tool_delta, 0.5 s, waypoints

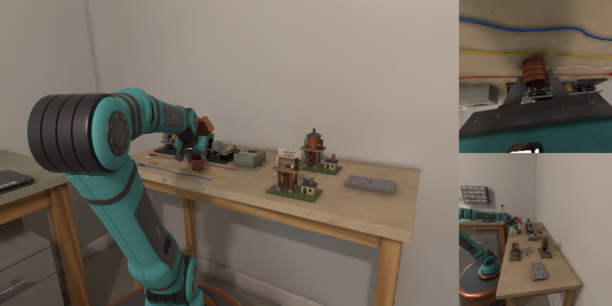R -137 358 1128, 10 80 59, -99 0 17, 47. Camera 396, -1 28 96, 100 3 0

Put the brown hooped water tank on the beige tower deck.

R490371383539500552490
